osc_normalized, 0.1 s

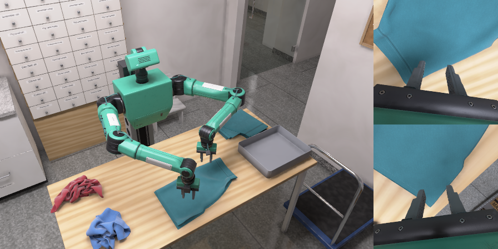R 745 -86 127, 1 0 -100, 64 77 1, 40. L 571 141 121, 0 0 -100, -64 -77 0, 40. Base. Camera 1590 -586 1369, -68 40 -62, 51 86 -1

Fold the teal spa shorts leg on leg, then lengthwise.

[0.000, 0.000, 0.000, 0.000, 0.000, 0.000, 0.27, -0.007, -0.003, 0.001, 0.000, 0.000, 0.000, 0.27, 0.000, 0.000, 0.000]
